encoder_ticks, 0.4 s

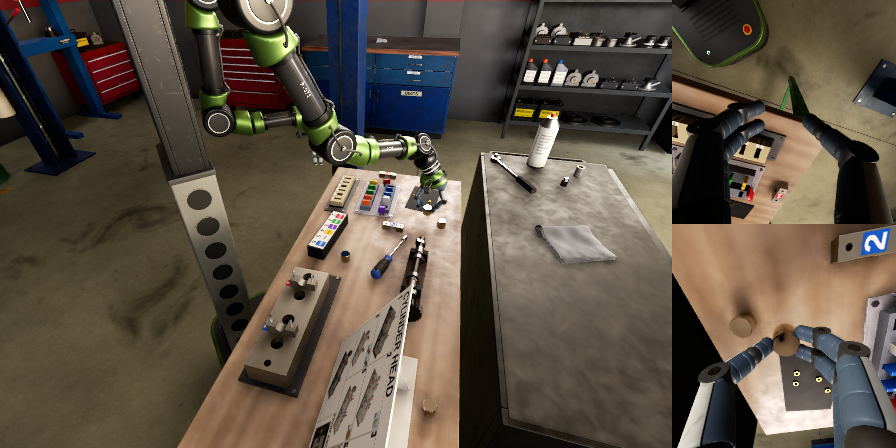R joints -4 20 58 -38 -60 -110, 613 -237 865, -1 1 -100, -62 79 1, 21, tips 0 -19 145, 12 20 147, -12 18 146. L joints -9 -13 104 -38 -77 -107, 408 238 903, 0 0 -100, 50 87 0, 41, tips 0 30 146, 12 -29 147, -12 -29 147. Torso joints 794. Base. Camera -154 -979 1599, 36 70 -62, 88 -48 -2
1998,2274,2713,1619,1366,800,21,0,-19,145,12,20,147,-12,18,146,1950,1897,3227,1617,1175,834,41,0,30,146,12,-29,147,-12,-29,147,794,0,0,2048

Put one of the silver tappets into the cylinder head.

2115,2176,2933,1614,1162,871,6,0,-5,139,12,7,142,-12,7,142,1950,1897,3227,1617,1175,834,42,0,30,146,12,-29,147,-12,-29,147,794,0,0,2048
